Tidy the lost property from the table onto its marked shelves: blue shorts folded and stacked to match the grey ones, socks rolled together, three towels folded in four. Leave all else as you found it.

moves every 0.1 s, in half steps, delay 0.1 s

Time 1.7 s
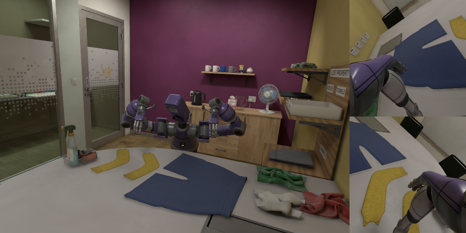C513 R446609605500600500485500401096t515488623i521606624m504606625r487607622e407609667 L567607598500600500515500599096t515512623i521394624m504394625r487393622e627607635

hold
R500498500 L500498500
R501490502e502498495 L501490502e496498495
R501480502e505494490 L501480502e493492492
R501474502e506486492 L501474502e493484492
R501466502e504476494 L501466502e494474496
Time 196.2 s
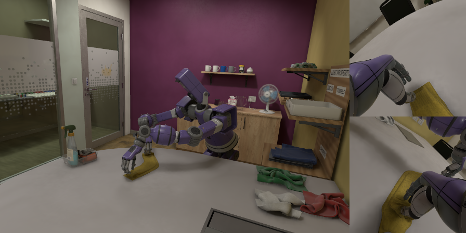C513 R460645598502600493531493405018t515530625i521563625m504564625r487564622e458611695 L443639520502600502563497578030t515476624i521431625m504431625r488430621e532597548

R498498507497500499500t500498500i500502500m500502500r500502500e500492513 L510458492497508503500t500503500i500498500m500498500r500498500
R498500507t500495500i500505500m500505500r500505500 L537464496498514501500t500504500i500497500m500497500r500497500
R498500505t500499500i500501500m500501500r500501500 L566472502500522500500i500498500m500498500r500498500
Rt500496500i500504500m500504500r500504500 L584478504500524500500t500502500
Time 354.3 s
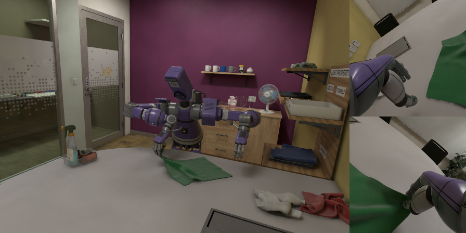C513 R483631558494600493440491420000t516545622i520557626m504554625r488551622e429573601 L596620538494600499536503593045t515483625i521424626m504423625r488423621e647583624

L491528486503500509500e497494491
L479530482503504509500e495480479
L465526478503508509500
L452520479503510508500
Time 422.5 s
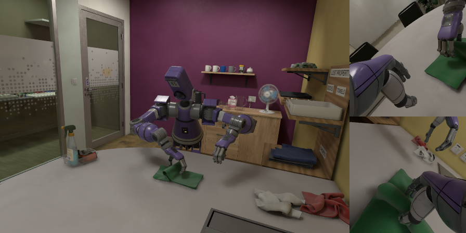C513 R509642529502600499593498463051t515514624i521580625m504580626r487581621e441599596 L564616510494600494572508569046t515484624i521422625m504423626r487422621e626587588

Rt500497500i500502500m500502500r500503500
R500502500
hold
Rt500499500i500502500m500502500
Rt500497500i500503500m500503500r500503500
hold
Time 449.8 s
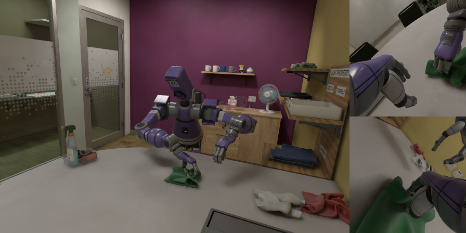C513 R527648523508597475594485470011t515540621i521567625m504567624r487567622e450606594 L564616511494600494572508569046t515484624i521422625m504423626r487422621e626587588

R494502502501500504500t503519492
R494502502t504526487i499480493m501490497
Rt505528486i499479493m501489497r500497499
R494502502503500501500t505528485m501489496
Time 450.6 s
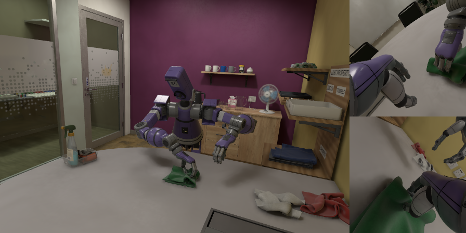C513 R525647524505597476595487470009t515541621i520566625m504565625r487563622e449605594 L564616511494600494572508569046t515484624i521422625m504423626r487422621e626587588

R496502501
R496502501r501497500
hold
hold
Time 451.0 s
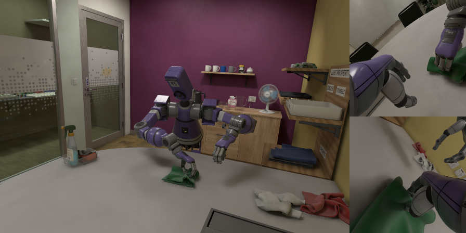C513 R525647524504597477595489471009t515541621i520566625m504565625r487562622e449605594 L564616511494600494572508569046t515484624i521422625m504423626r487422621e626587588

hold
hold
R499502498502500506500
R501500497503500509500t504527486i500478492m501489496
R504500499503502509500t504521490i500482494m501491497
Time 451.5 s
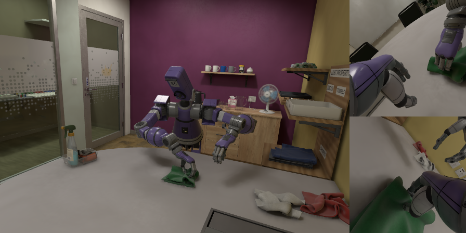C513 R524647524502597478595491471009t515541622i520566625m504564625r488561622e449604594 L564616511494600494572508569046t515484624i521422625m504423626r487422621e626587588

R504502499503502509500t503519492i500483495m501492498
R504500499501500510500t502513495i500487496m500494498r500500499
R504500499503500508500t500499500i500494499m500498499r500503499
R506502498502500506500t500488502i500502500m500503500r500506500
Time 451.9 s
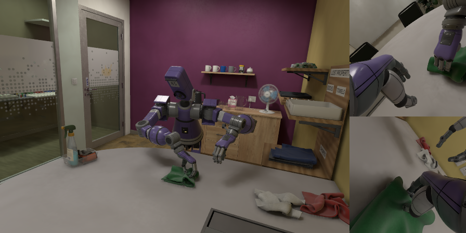C513 R525647524495598479595498470010t515539623i521565625m504564625r488561622e452602592 L564616511494600494572508569046t515484624i521422625m504423626r487422621e626587588

R506502498i500501500m500501500r500504500
R506502498501500502500t500487501i500506500m500506500r500506500
R506500498i500503500m500503500r500502500
R508500497501500502500t500489500i500509500m500508500r500506500
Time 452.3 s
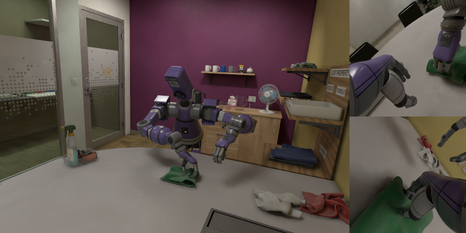C513 R526647523493598480595501470027t515525624i521567625m504568625r488568622e454601591 L564616511494600494572508569046t515484624i521422625m504423626r487422621e626587588

R508500497t500493500i501506500m500503500r500503500
R506500498t500490499i501510500m500505500r500507500
R506500498501500502500t500493500r500504500
R506500498t500492499i500509500m500505500r500506500
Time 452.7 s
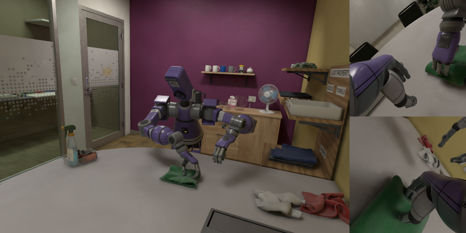C513 R527647523492598481595502470044t515515624i521575625m504574625r488574622e456600590 L564616511494600494572508569046t515484624i521422625m504423626r487422621e626587588

R508500499t500494500i500508500m500504500r500505500
R506500498t500499500i500508500m500505500r500505500
R506500498501500502500t500500501i500508500m500505500r500505500
R506500498i500506500m500505500r500504500
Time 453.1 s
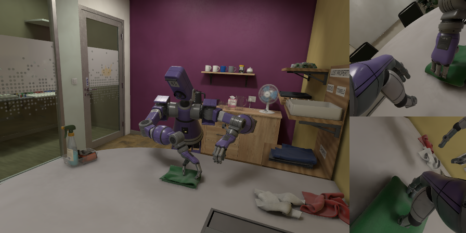C513 R529647523491598481595503470057t515510624i521585625m504579625r488580622e458600590 L564616511494600494572508569046t515484624i521422625m504423626r487422621e626587588

R508500497t500499500m500504500r500504500
R506498498499500503500t500498500i500499500m500504500r500504500
R506498498t500497500m500504500r500504500
R506500498501500502500t500496500i500499500m500504500r500504500
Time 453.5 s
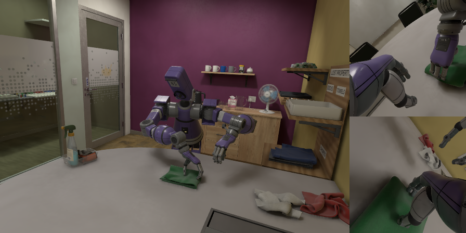C513 R530646522490598481595504470062t515509624i521588625m504585625r487585622e459599589 L564616510494600494572508569046t515484624i521422625m504423626r487422621e626587588

R506500498t500498500
R508498497t500496500i500503500m500504500r500504500
R508498497t500498500i500502500m500502500r500502500
R506498498501500502500t500495500i500505500m500505500r500505500
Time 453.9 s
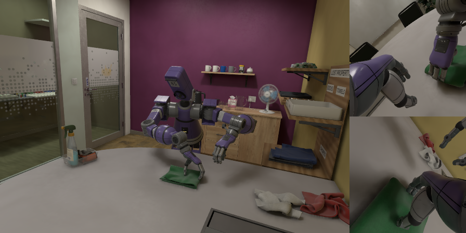C513 R531646522489598482595505470069t515505624i521589625m504589625r487590622e461599588 L564616510494600494572508569046t515484624i521422625m504423626r487422621e626587588

R506500498t500498500i500502500m500502500r500502500
R506500498501500502500t500494500i500506500m500506500r500506500
R506500498t500498500i500502500m500502500r500502500
R506498500t500494500i500506500m500506500r500506500
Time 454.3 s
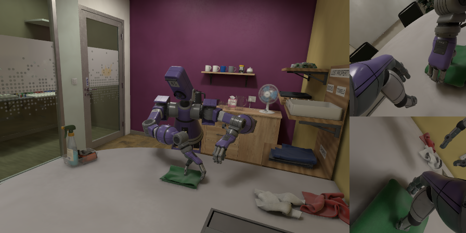C513 R532646521488598482595506470079t515500624i521594625m504594625r487594622e463598588 L564616510494600494572508569046t515484624i521422625m504423626r487422621e626587588

R506500500501500502500t500498500i500502500m500502500r500502500
R506500498t500494500i500506500m500506500r500506500
R506500498t500498500i500502500m500502500r500502500
R506498498501500502500t500494499i500505500m500506500r500506500e508490497
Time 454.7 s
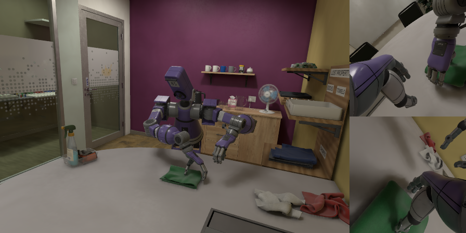C513 R534646521487598483595507470090t515494624i521600625m504599625r487599622e465598588 L564616510494600494572508569046t515484624i521422625m504423626r487422621e626587588

R508498497t500498500i499502500m500503500r500503500
R508500497t501494499i500505499m500506500r500506500
R506500498i500503499
hold
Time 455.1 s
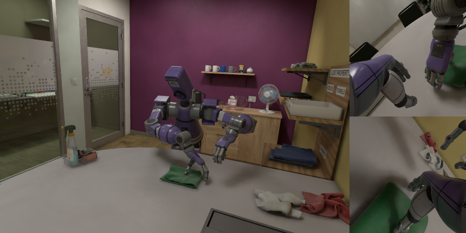C513 R535646521486598483595508470096t515490624i521605625m504604625r487605622e467597587 L564616510494600494572508569046t515484624i521422625m504423626r487422621e626587588

Rt500499500
hold
hold
R496502501499500498500
R494504502499500496500
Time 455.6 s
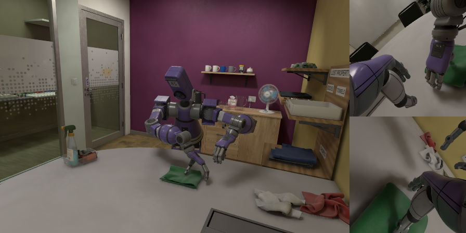C513 R535646521486598483595508470096t515488623i521606624m504606625r487607622e467596587 L564616510494600494572508569046t515484624i521422625m504423626r487422621e626587588

R492504503497500492500
R492504503497500492500
R492504503497500492500
R492504503497500492500
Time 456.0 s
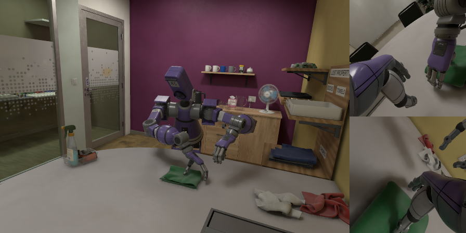C513 R534647521490598481595503470096t515488623i521606624m504606625r487607622e464598588 L564616510494600494572508569046t515484624i521422625m504423626r487422621e626587588

R492504503497500492500
R492504501497500492500
R492504503497500492500
R491506503500500494500
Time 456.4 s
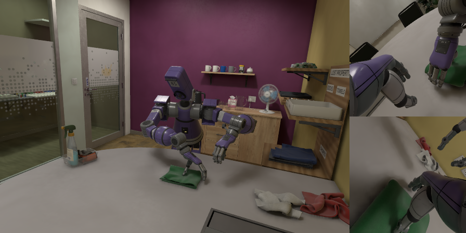C513 R533647521496598479595497470096t515488623i521606624m504606625r487607622e460601589 L564616511494600494572508569046t515484624i521422625m504423626r487422621e626587588

R492506503499500492500
R492506501497500492500
R490508501497500492500
R492508503499500492500t501499500
